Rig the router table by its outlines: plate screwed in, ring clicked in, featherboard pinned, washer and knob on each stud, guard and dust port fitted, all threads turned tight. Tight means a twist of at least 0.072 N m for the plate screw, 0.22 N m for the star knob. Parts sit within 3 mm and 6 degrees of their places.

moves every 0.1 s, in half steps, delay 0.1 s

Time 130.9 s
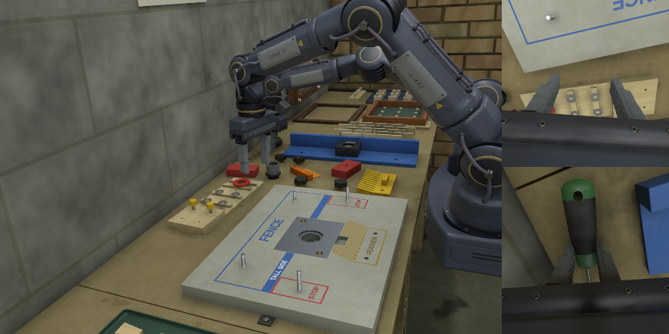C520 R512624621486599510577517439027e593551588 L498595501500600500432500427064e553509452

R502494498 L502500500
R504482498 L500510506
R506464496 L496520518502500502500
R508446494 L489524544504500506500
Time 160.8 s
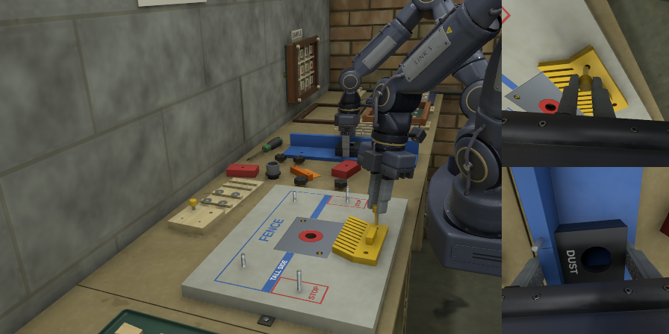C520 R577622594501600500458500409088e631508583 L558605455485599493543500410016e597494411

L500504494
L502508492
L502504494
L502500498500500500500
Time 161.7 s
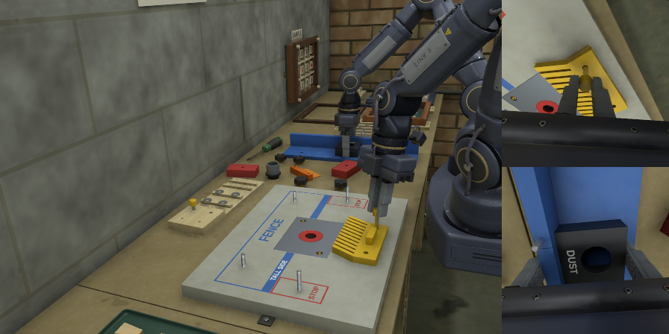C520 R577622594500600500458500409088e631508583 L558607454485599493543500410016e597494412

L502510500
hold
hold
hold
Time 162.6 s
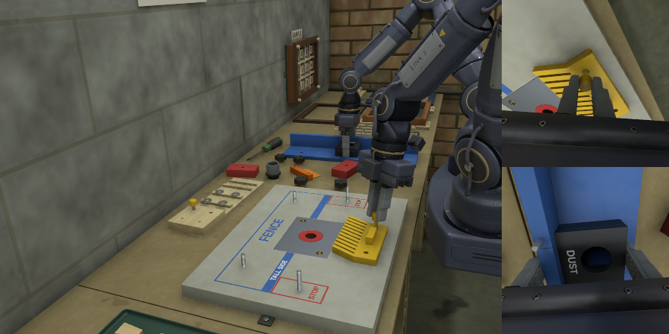C520 R577622594500600500458500409088e631508583 L558610455485599492543500410016e595492417

L502510498
L502508498
L502506498
hold
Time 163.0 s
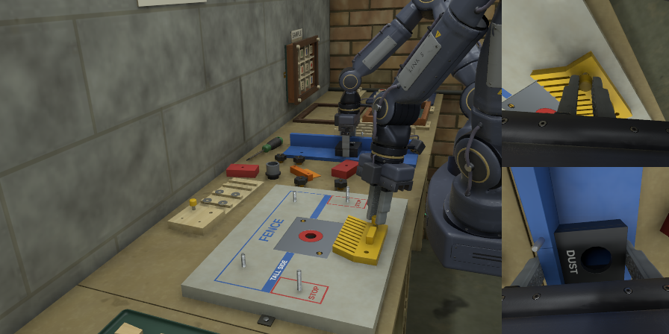C520 R577622594500600500458500409088e631508583 L558612455485599493543500410016e593492419

hold
hold
L502510498
L502518498
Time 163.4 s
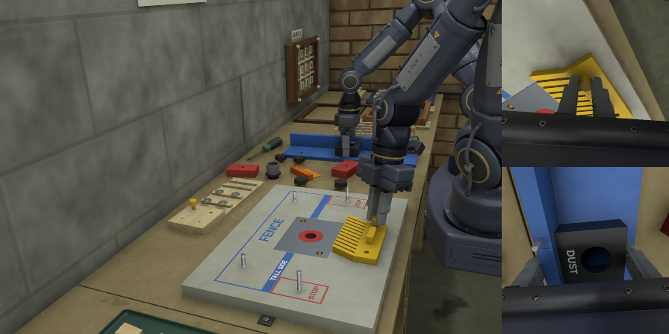C520 R577622594500600500458500409088e631508583 L558612455485599493543500410016e593492420

L502514498
hold
hold
L502500498500500498510
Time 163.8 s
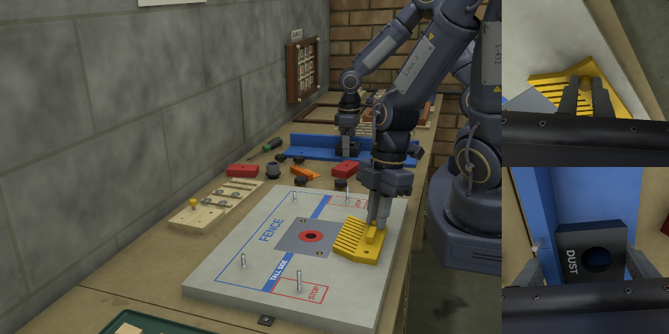C520 R577622594500600500458500409088e631508583 L558615455485599493543500410016e591491424

hold
L502502498500500500500
hold
hold
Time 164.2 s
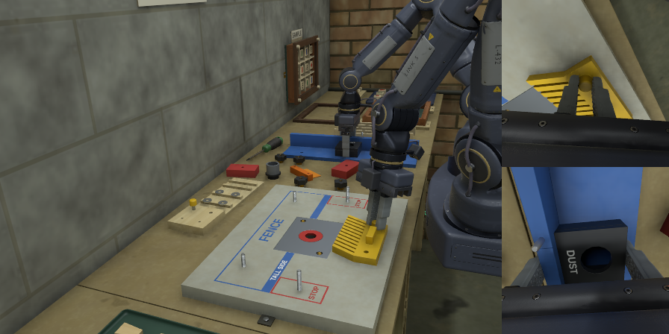C520 R577622594500600500458500409088e631508583 L558615455485599493543500410017e591491424

L500498498
L500496498
L502482498
L498468500500502500506
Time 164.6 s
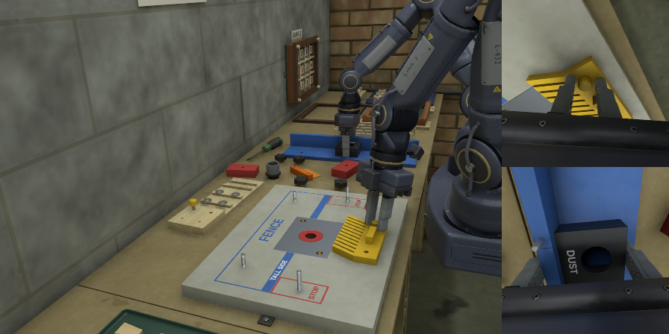C520 R577622594500600500458500409088e631508583 L558615455485599493543500410026e591491424

L482464508500506500500
L460468519500512500500
L429474533500522500500
L405484542500530500500
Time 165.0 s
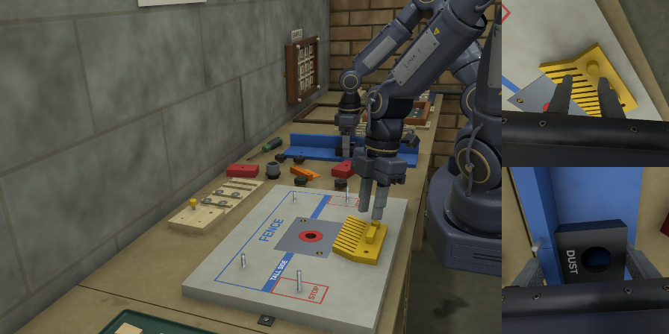C520 R577622594500600500458500409088e631508583 L553608457485599493539500408032e594492419

L395490546500534500500
L391494550500536502500
L393496548500534502500
L391496550502534502500
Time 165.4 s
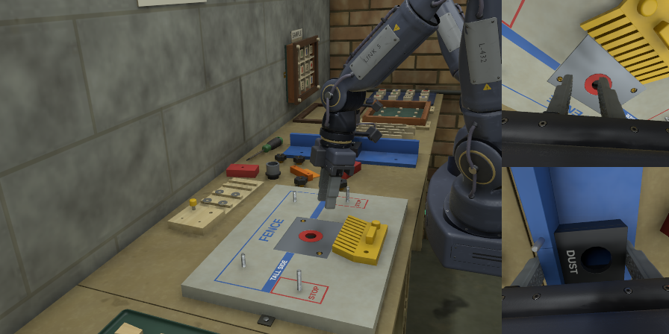C520 R577622594500600500458500409088e632508583 L531605468484599497515499401032e583492434

L393496548502534502500
L389496548500536502500
L393498548500536500500
L393498550502536500500
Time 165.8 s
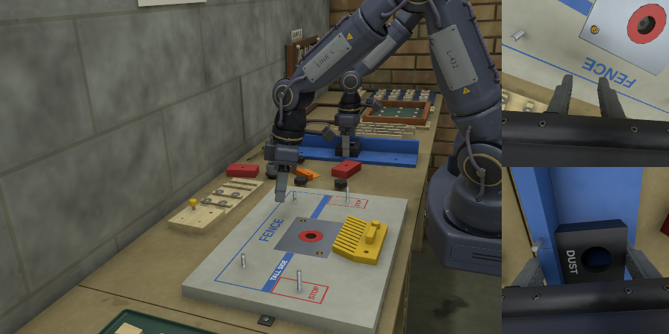C520 R577622594500600500459500409088e632508583 L507605479484599501490499401032e568498445

L393500548502534502500
L391500548500534502500
L391500550500536502500
L395502546502534502500
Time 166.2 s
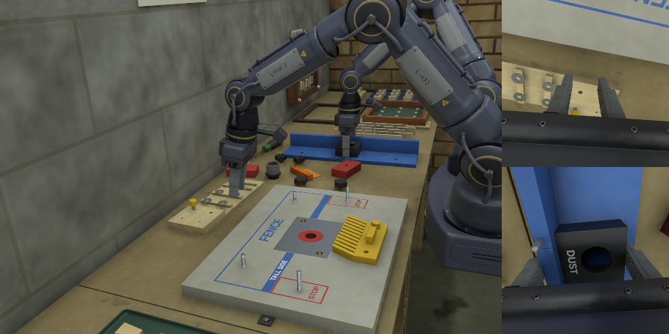C520 R577622594500600500459500409088e632508583 L483605491485599506464500407032e552510452

L399506544502532502500
L413512538500528502500
L444516525500518502500
L474520512500508502500
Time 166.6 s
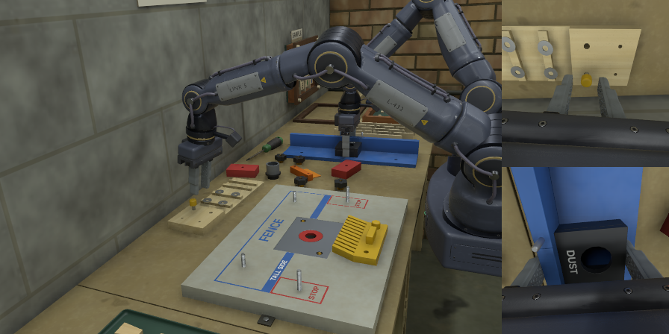C520 R577622594500600500459500409088e632508583 L462607501487599509442500418032e537530460

L492510504
hold
L500498498502500502500
hold
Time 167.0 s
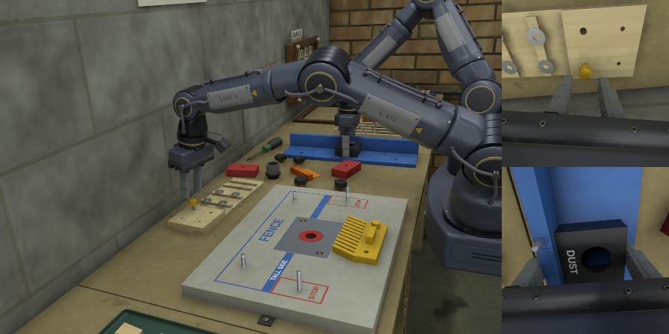C520 R577622594500600500458500409088e632508583 L458610503487599510439500421032e535536462

hold
L504508498
L504522498
L502526496
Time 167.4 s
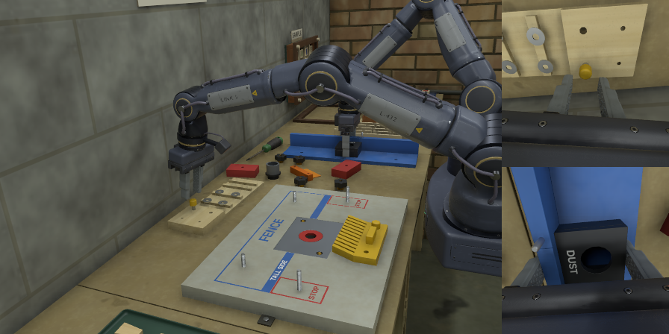C520 R577622594500600500458500409088e632508583 L458611503487599511439500421032e535536462

L502524498
L502516498
L502504498
hold
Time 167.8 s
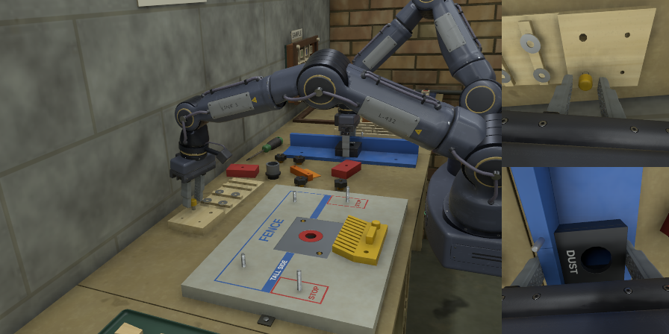C520 R577622594500600500458500409088e632508583 L458616503487599510439500421032e534538462

L502498498500500500468
L502498500
hold
hold
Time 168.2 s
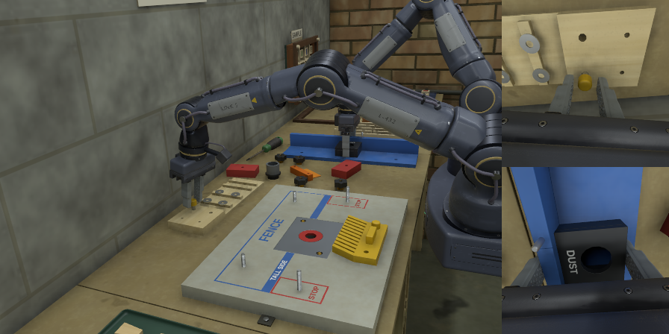C520 R577622594500600500458500409088e632508583 L458616503487599510439500421022e534538462

hold
hold
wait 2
L502480498
L504462496
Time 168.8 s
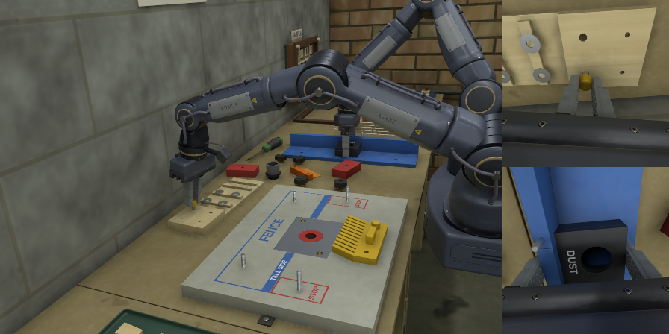C520 R577622594500600500458500409088e632508583 L458616503487599510439500421016e534538462

L514450488500496500500
L530448477500490500500
L555456457500480500500
L579472439500470500500
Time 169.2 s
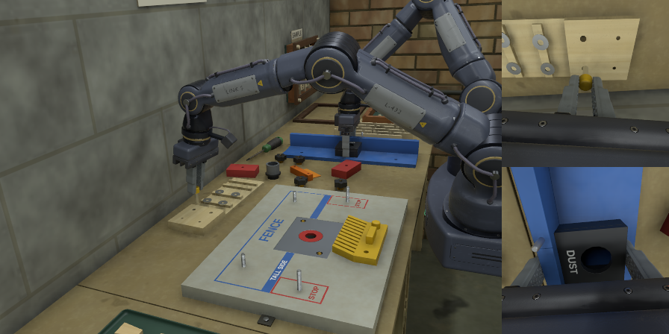C520 R577622594500600500458500409088e632508583 L463606499486599510444500417016e537530459

L593484428500466500500
L599488424500464498500
L599492422498464498500
L599494422498464498500
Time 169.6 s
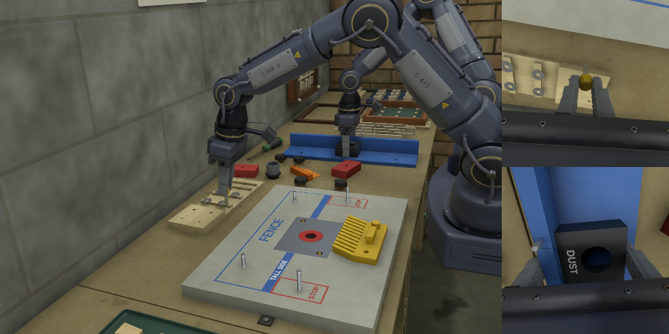C520 R577622594500600500458500409088e632508583 L482602484483598506467500406016e552510449

L603494422500462498500
L601494422500462498500
L601496424498464498500
L599498424498464498500
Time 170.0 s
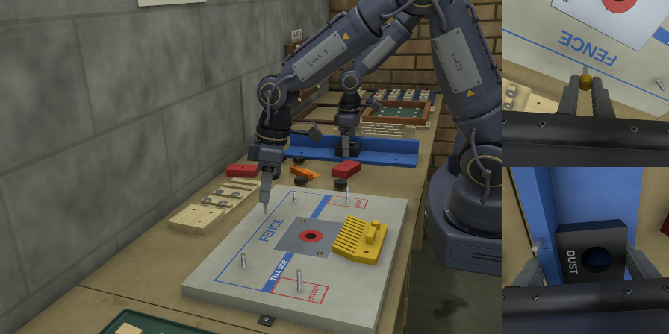C520 R577622594500600500458500409088e632508583 L504601466483598501495500400016e569498438

L599498424500464500500
L601498422500462500500
L599498422498462498500
L599500422498464498500
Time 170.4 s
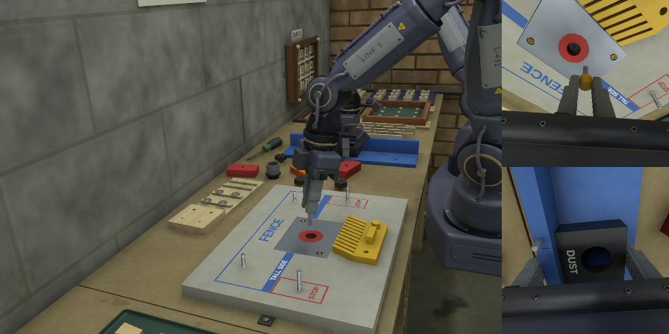C520 R577622594501600500458500409088e631508583 L526601449483598496523501403016e586492424

L595506426500466498500
L585510434500468498500
L561516451498476498500
L530520475498488500500
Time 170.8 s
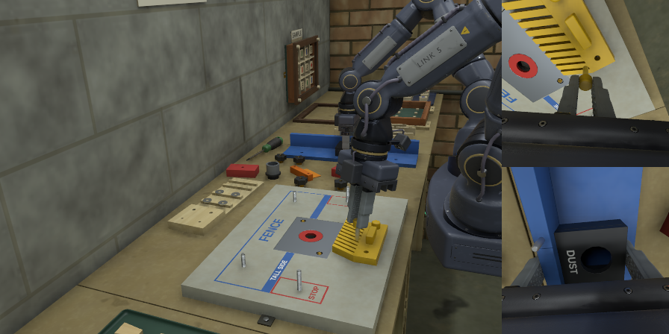C520 R577622594501600500458500409088e631508583 L545603434485599493547501411016e603495407

L510514490
L504506496
hold
hold
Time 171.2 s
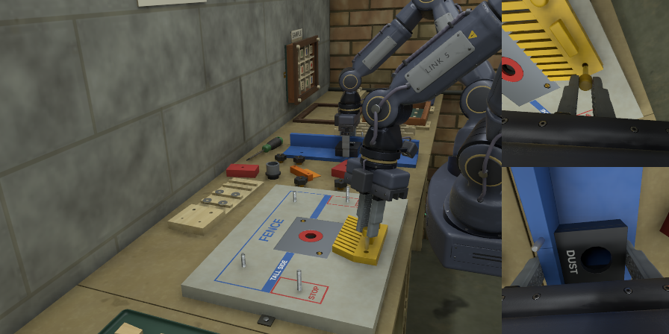C520 R577622594501600500458500409088e631508583 L547605432485599492549500413016e605495406

L500502500
L500508500498500498500
L500510500
L500508500
L502508498
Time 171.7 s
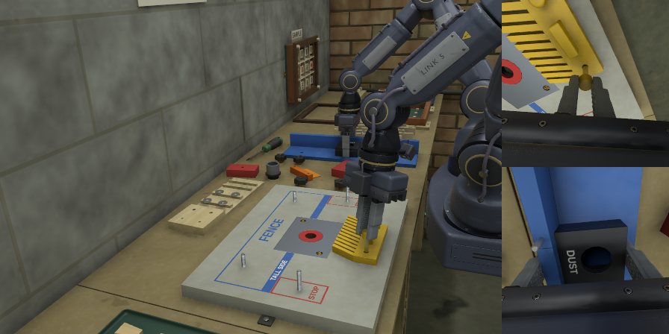C520 R577622594500600500459500409088e631508583 L547607433486599491549499413016e602494408

L502510498
hold
hold
hold
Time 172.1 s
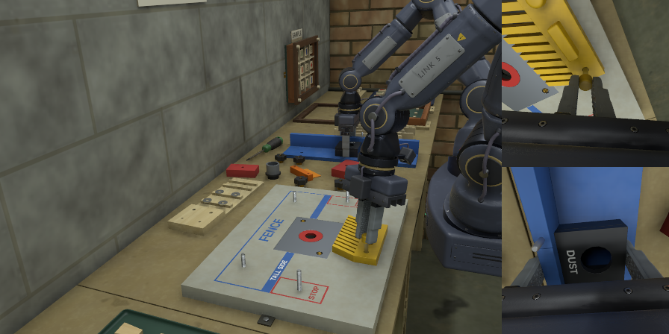C520 R577622594500600500458500409088e631508583 L547609433486599491549499413016e601494410

L502504498
L502508498
L502508498
L502508498
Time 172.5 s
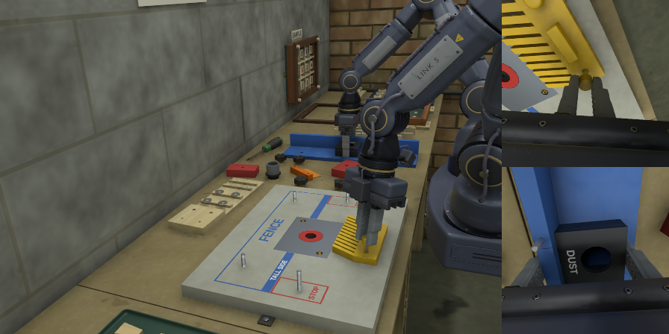C520 R577622594500600500458500409088e631508583 L547610432486599491549499413016e600494411

L502510498
L502508498
L502504498
hold
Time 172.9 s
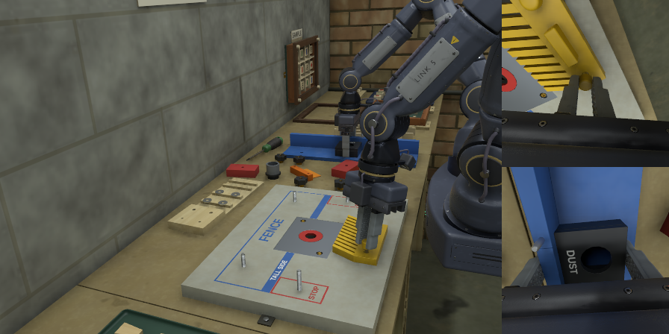C520 R577622594500600500458500409088e631508583 L547612432486599491549499413016e598493413

L502500498
hold
L502502498
L502510498
L502518498
L502512498
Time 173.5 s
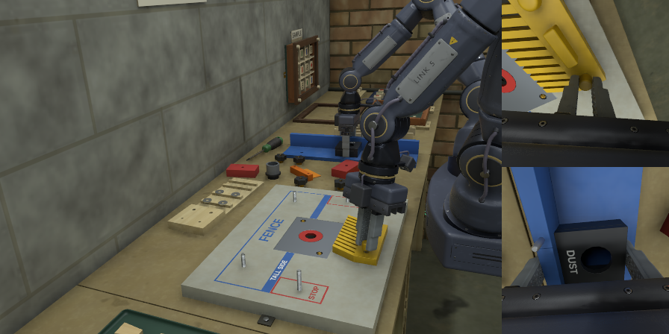C520 R577622594500600500458500409088e631508583 L547613432486599491549499413016e596493414

L502504498
hold
hold
L502502498500500500510
hold
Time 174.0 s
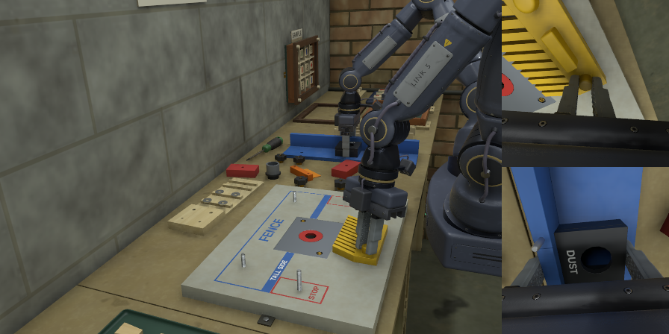C520 R577622594500600500458500409088e631508583 L547614432486599491549499413016e594493415

hold
hold
hold
hold
R502488500 L500488498
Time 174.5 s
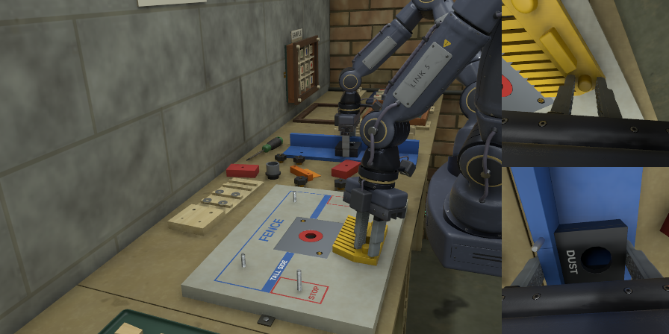C520 R577622594500600500459500409088e631508583 L547615432486599491549499413026e594493416

R500472498 L500474498
R496452488500504500500 L498452496502506500510
R487430470500510500500 L490428488502514498500
R475430448502516500500 L474424476502532496500e553524443
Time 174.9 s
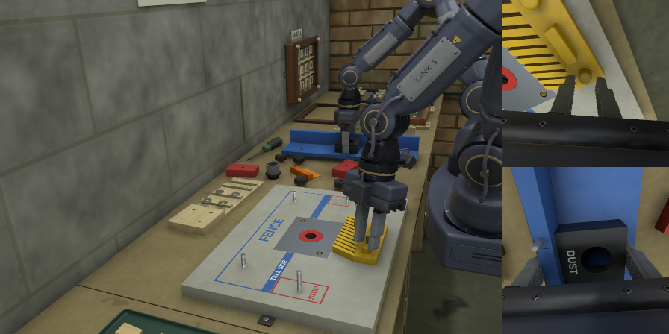C520 R576617593501600500457500410088e633506581 L546609432486599491548499412026e601494410

R467450427502524502500 L457442459502554492500e519516466
R463468419500526502500 L445458447502570490500
R465476423500524500500e476498486 L445470445500572490500
R467482427500524500500e472500487 L447478447500570490500
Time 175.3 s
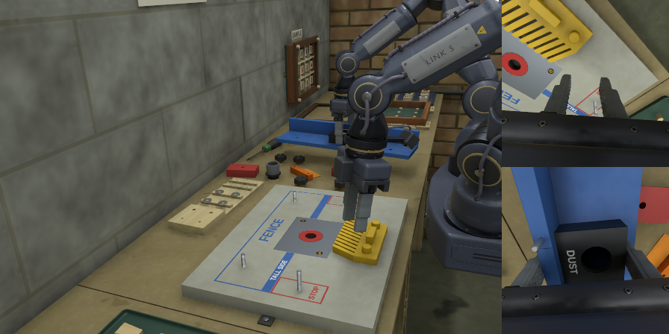C520 R569606579500600500442500418088e633502574 L538596424489599498513500401036e607497402

R467484429500524500500e470500481 L447482449498568490500
R465486421498526500500e464500475 L449488447496568492500
R462486415498528500500 L453494449496566492500e420488583
R460486407500530500500 L465506461498550494500
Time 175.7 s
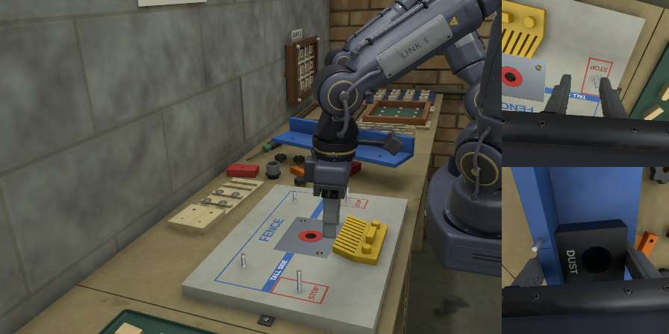C520 R561604563501600500427501432088e626502570 L525592413497600501463500407036e594493416

R456486399500532502500 L482522480498526498500
R452486391500534502500 L494518492498512500500
R452486395498534500500 L502506498500504500500
R452488393498534500500
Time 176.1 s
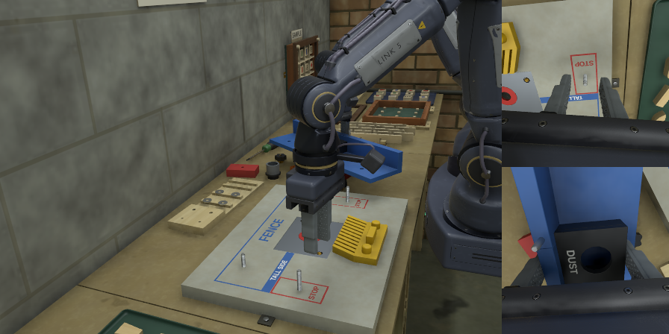C520 R551602541500600501412501452088e615502561 L520595408501600500441500419036e583493425

R452488395500534500500
R452490395500534500500
R452490393500536502500e447526435
R454492395500536502500e451530433
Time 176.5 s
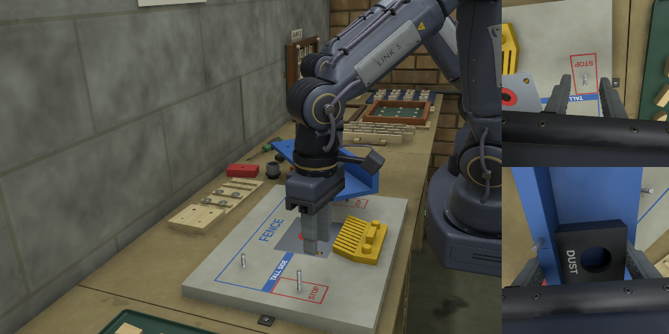C520 R539600518501600500402501478088e602506547 L520595407500600500441500419036e583493425

R452492395498534502500
R452492397498534502500
R452492395498534500500
R452496395498534500500
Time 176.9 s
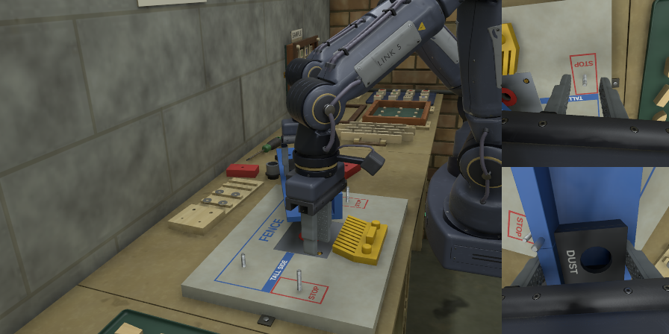C520 R528600494501600500400500507088e591513530 L520595407500600500441500419036e583493424

R452498395500534502500
R456504403500534502500
R460512413498530502500
R469520439498520502500
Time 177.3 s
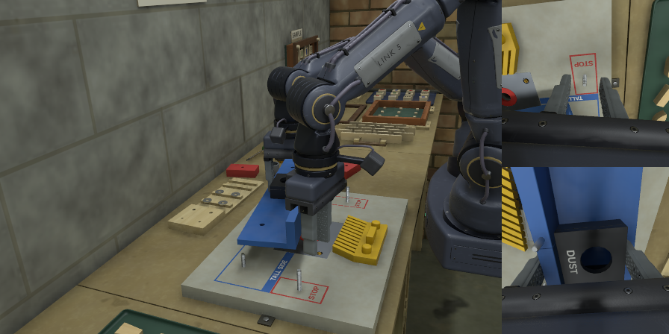C520 R517601472501600501406501534088e583527510 L520595407500600500441500419036e583493424

R485524472498508502500
R496516494498502502500
hold
hold
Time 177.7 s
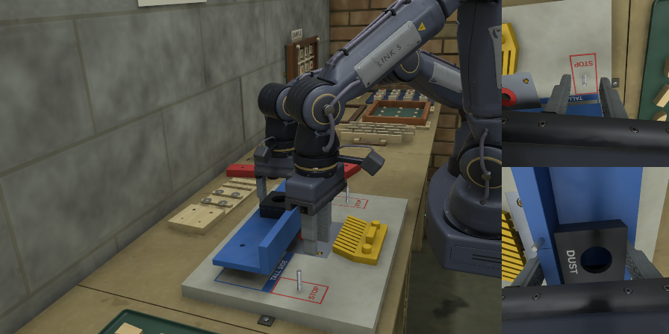C520 R512607463501600500410501543088e580539503 L520595407500600500441500419036e584493424

hold
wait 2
R504494502
R506494504 L504498504
hold
